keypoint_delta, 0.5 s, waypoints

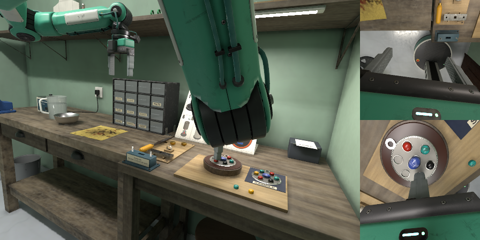R 152 255 651, 1 100 1, 37 0 -93, 0. L -236 -11 788, 0 100 0, 78 0 -62, 110. Base. Camera 318, 1 20 98, 100 -7 0

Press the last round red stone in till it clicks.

R509491489489499521508499475 L503502504500499500500499500 B500500500
